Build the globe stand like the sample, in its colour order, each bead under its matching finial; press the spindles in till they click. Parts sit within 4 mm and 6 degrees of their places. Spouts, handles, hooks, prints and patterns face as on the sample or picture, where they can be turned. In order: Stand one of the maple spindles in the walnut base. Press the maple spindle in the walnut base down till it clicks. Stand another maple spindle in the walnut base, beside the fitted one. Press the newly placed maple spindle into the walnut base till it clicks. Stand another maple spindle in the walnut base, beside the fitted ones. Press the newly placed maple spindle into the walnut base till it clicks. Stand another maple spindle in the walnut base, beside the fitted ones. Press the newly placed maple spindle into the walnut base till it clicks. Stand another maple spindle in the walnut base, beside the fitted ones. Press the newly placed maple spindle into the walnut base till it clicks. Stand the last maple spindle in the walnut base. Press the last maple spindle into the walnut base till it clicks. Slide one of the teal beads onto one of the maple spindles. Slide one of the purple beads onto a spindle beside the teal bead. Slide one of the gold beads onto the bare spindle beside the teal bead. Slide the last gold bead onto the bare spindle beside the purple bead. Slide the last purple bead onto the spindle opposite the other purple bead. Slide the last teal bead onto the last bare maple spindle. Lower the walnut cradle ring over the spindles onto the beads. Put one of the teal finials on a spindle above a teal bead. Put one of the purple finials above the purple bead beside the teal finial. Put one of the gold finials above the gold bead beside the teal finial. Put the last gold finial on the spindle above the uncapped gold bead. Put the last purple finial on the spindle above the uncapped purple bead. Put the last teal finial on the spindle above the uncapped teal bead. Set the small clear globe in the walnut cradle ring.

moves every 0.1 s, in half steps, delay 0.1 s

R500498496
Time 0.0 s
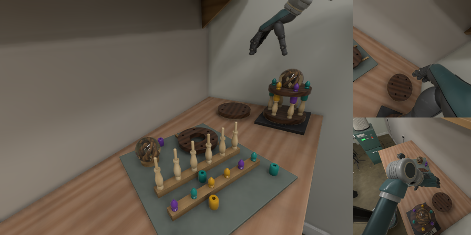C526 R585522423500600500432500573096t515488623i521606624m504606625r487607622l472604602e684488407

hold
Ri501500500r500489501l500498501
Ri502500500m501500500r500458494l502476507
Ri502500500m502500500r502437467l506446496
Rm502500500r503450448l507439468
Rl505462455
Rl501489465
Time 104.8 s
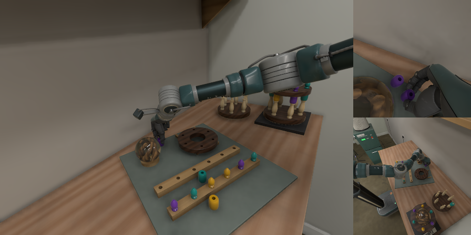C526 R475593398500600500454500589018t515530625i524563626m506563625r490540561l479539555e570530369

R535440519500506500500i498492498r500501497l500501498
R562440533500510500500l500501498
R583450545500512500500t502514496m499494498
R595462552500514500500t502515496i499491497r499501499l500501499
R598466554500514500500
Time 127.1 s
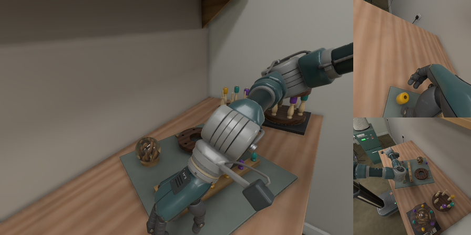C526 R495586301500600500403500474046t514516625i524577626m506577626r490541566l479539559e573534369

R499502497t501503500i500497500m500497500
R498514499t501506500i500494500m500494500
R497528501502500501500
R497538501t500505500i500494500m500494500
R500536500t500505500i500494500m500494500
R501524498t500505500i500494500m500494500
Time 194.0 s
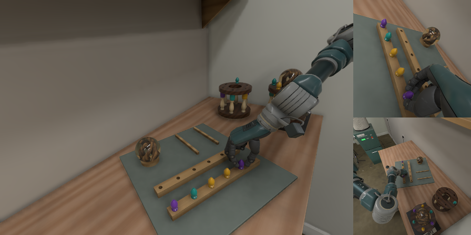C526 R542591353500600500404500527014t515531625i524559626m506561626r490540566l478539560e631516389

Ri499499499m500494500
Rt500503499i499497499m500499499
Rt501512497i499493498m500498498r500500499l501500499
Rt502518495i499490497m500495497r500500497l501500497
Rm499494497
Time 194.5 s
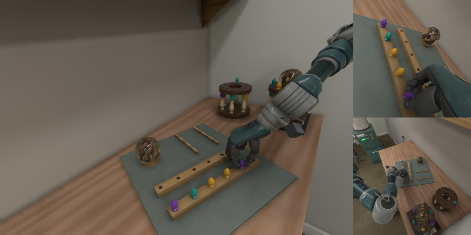C526 R542591353500600500404500527011t514532625i524558626m506558625r490540566l479539559e631516389

Rt502516495i498490497m499493497r500500497l501500497
R499492497t502516495r500500497l501501497
R499480497t503517495m500493497
R501466503t503517494i497490496r500500497l500500498
R505458509r500501497l500500498
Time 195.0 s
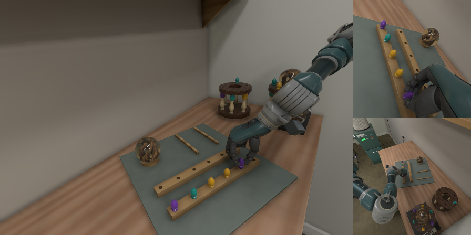C526 R542589353500600500404500527009t514533625i525557626m506558625r490540561l479540554e632516389

R512456526500508500500t503518494i497489496m500492497l500500498
R521458549500520500500r500501497l500501498
R530456573500530500500
R537452587500534500500t503519494m499492496r500501498l500501499
R541450594500534500500t503519493i497488495l500501499
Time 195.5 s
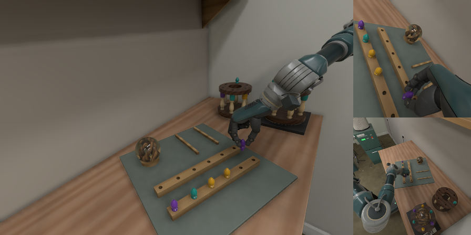C526 R546578365500600500409500541009t514533625i525557626m507558625r490541557l479540552e640509389

R540450595500536500500
R539450597500536500500t504520493r500501499l500501500
R538448595501536498500m500492496
R540450595503534499500
R538448595502534501500t504521492m500491496
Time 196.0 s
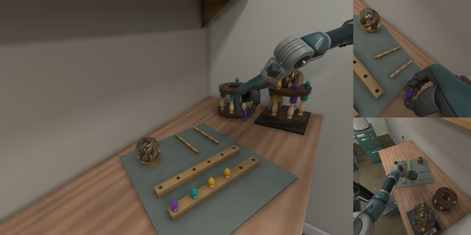C526 R556566389500600499426500567009t514533624i525557626m506558625r490543556l478542551e655501384

R540450595500536500500
R540450595500538500500
R540456591501538498500
R536462585503538499500
R532470579502540501500
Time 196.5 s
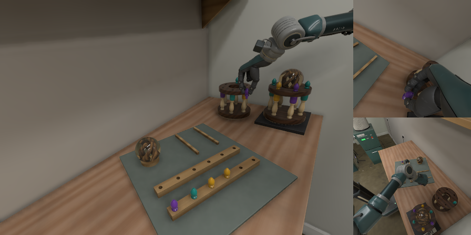C526 R566554414500600500450500587009t515534624i525557626m507558625r490543556l478542551e661498381

R530478573502540501500
R533482577500538500500
R537486587501532498500
R541492598500528500500
R543500603502526501500e483498512
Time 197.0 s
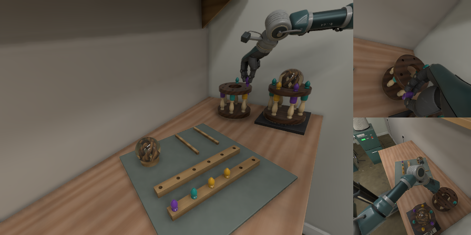C526 R574549435500600500480500598009t515534624i525557626m507558625r490543556l478542551e659498383

R544510602502528501500e475500515
R543516599503530499500e468502516
R536522585503528499500e466506517
R527520565503524499500
R517514539502516501500
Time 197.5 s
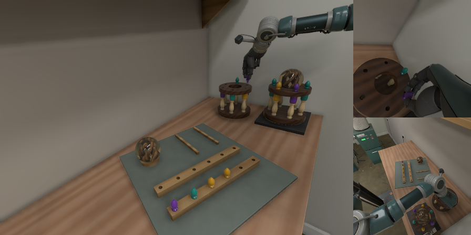C526 R584553460499600500504500600009t515534624i525557626m507558625r490543556l478542551e652498386

R509506515
R504500502
Rt504521493i496487495
hold
R500500496
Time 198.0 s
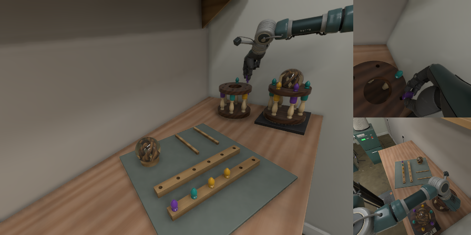C526 R585555464499600500509500600009t515533624i525557626m507558625r490543556l478542551e649499387

R500508496504500502500
R502514496505500503500
R502516496
R502512496
R499514497
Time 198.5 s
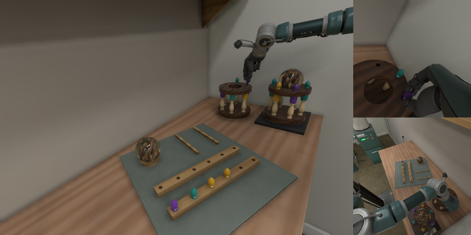C526 R585557464498600503509497600009t515533625i524557626m507558625r490543556l478542551e650499386

R499514497
R502512496
hold
hold
hold
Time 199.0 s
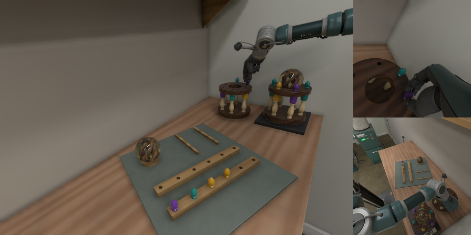C526 R585559464497600503509497600009t515533625i524557626m507558625r490543556l478542551e650500387

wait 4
R500508496
R499512497
R501516498501500498500
R502518496
R502518496
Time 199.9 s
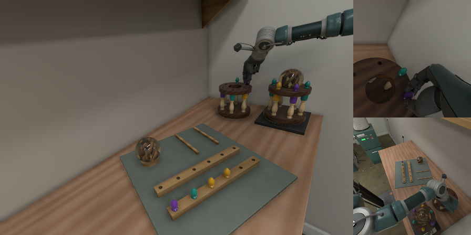C526 R585560464498600503509497600009t515533625i524557626m507557625r490543556l478542551e649500387

R502520496
R502522496
hold
Rt502521492i497488495
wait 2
R500516496t501511497i499494498m499496498
R500514496t501500500i500500501m500500501
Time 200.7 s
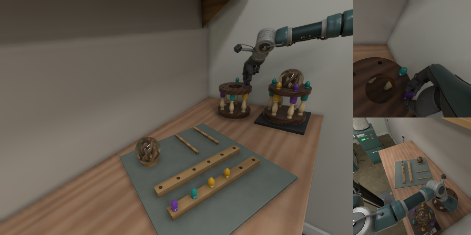C526 R585561464497600504509496600009t514533624i524557626m507557624r490543556l478542551e649500387

R499510497t500499500i500501500m500501500
R500500496t500499500i500501500m501502500
R500476496t500499500i500502499m500502499
R499458493502498501500t500498500i500503500m500503500
R489446482502494501500t501492499i500510499m500509500r500500503l501498502
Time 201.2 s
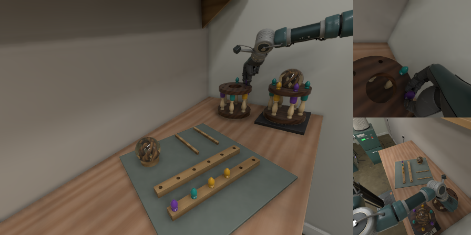C526 R585561464498600503509497600014t514530625i524559626m507560625r490543556l478542551e649500387

R471448467500488500500t501488500i500514500m500513501r500499504l501497503
R448456445500480500500t501491500r500498507l500498505
R434466428500472500500t500496500l500499504
R427474414500470500500r499500503
R429480410499470497500r500500502l501500502
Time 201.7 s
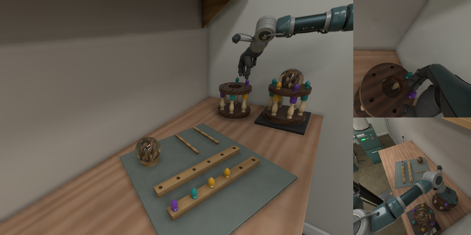C526 R576550455498600503496497600038t515520624i524573626m507573625r490541563l478539556e651498386

R433490405499472497500r500500502
R436496404498472499500l500500502
R445506409498472499500r500500502l500500502
R453510415500468500500
R462514421500464500500e504496500
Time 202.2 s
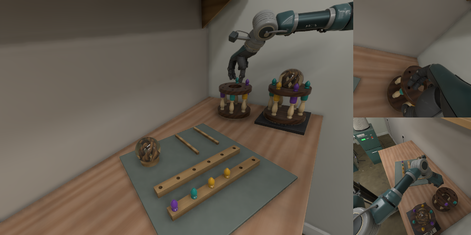C526 R560548432498600502471497596039t515520624i524574626m507573626r490541565l479539559e649499387

R466516421498462499500
R466522416498462499500
R465530409498462499500
R465536404500462500500
R465540400500464500500
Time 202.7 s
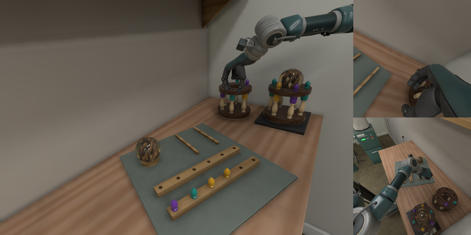C526 R551553412499600502442498582039t515520624i524574626m507573626r490541566l479539559e649499387

R466542396500464500500
R466542396498464499500
R468542397498466499500
R466544396498466499500e460518510
R466544396500466500500e457518511
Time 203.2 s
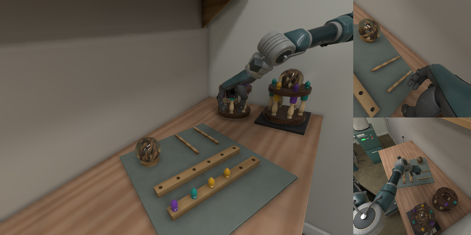C526 R543564387499600501420499560039t515520624i524574626m507573626r490541566l479539559e644503389

R465542398500464500500e449520510
R468544397500466500500
R468542397498466499500
R470542398498466499500
R468538406500468500500
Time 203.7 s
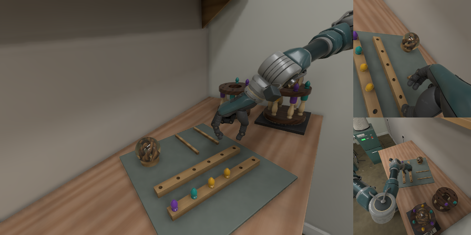C526 R534575362499600500406499534039t515520624i524574626m507573626r490541566l479539559e630509391

R474532422500474500500
R483524441500480500500
R491512467
R498504486500496500500
hold
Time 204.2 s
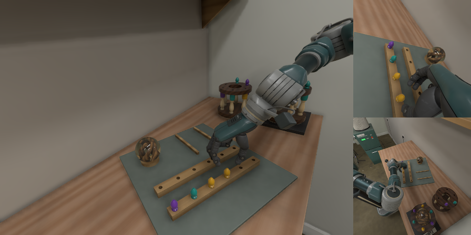C526 R529582345500600500401500513039t515520624i524574626m507573626r490541566l479539559e618516391

hold
hold
R500518500t500505500i500494500m500495500
R500534500
R501546498i500494500m500494500
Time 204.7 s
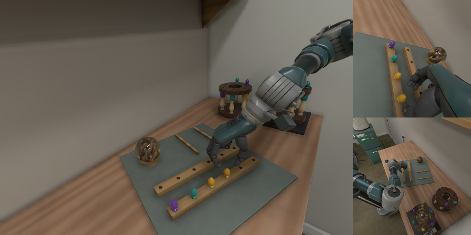C526 R529584345500600500401500513034t515522624i524571626m507571626r490541566l479539559e618516390

R499540497t500504500i500494500m500494500
R500526496i500494500m500494500
Rt500504500i500493499m500494499
R501500498t500504500i500493499m500494499
Rt500504500i500494500m500495500
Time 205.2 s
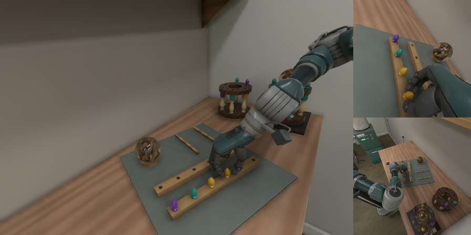C526 R529591345500600500401500513019t515528624i524561625m507562625r490541566l479539559e618520389

Rt500504500m500496500
Rt500504500i499499500m500496500
Rt500501500i499498500m500499500
Rt500508498i499495498m499497498r500500499l500500499
Rt501515495i498491497m499494497r500500497l501500497
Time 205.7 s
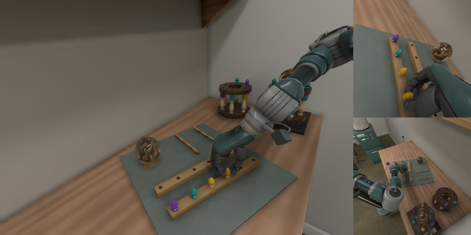C526 R529591345500600500401500513013t515530625i524558626m507558626r490541566l479539559e618520389

hold
Ri498491497m500493497r500500497l501501497
R501492498t501514496r500500497l501501497
R501480498r500500497
R501466498t501515496r500500497l500500498
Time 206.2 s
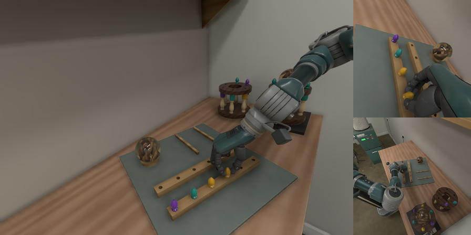C526 R529590345500600500401500513010t515532624i524556626m506557625r490541562l479540555e618520389

R501456498t501516495m499493497r500500497l500500498
R502450514501506498500t502516495i498491497l500500498e509466509
R505448542501514498500r500501497l500501498e523460508
R509452570501520498500e541456508
R515460591500522500500
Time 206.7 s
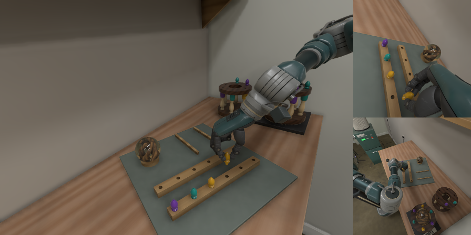C526 R530579351501600500402501519010t515532624i524556626m506557625r490541557l479540552e620514391

R519466603500522500500r499501499l500501499
R521470607500520500500
R523472599501520498500t502517495i498490496m500492497r499501499
R522474587503526499500r500501499
R518476576503532499500t502517494
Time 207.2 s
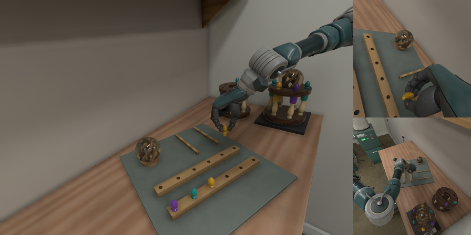C526 R534571376501600500407501537009t515532624i524556626m506557625r490542556l478542551e633506391

R518478572501536498500
R519476573500538500500
R524474582500540500500
R527472590501540498500
R527470598501538498500
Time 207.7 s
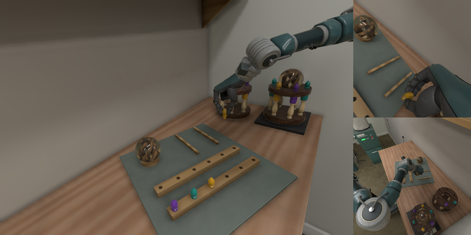C526 R539565397501600499424501565009t515532624i524556626m506556625r490543556l478542551e639503390

R529468604501536498500
R531468605503536499500
R532468603503536499500e502486501
R530468602501536498500
R529466604501536498500t502518494i498490496m500492496
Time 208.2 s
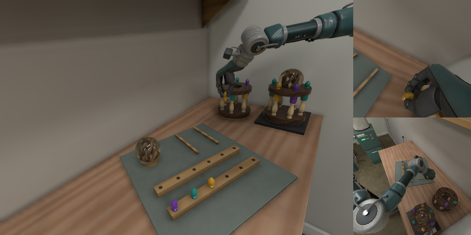C526 R547558423502600499448502585009t515532624i524556626m506556625r490543556l478542551e641501390

R528468601501536498500
R530468602503536499500
R530468602503536499500t502519494i497490496m499491496
R532466603503536499500
R530466602501536498500
